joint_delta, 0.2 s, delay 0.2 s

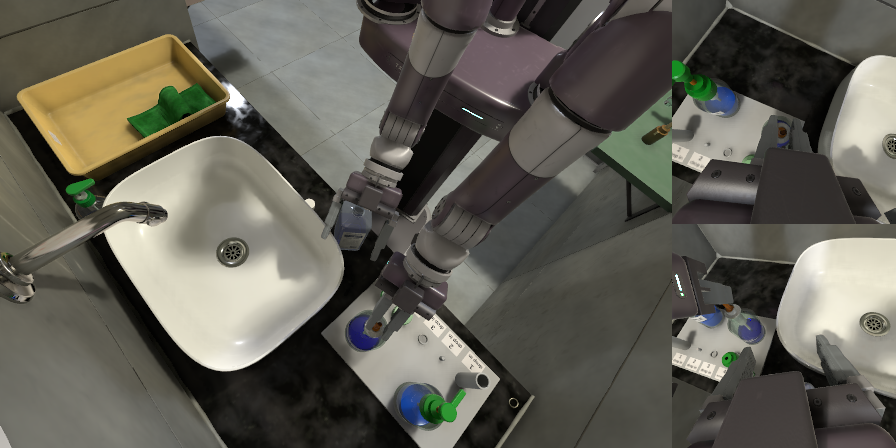R joints -39 32 43 104 25 -47 0, 447 32 927, 73 18 -66, 24 -97 0, 88. L joints -7 31 38 97 17 -25 -7, 539 157 933, 62 5 -78, 7 -100 -1, 20. Torso joints 779. Base. Camera 679 83 1476, -40 -16 -90, -59 79 13

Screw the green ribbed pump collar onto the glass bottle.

R500501499499501501499500 L529453493512574664529539
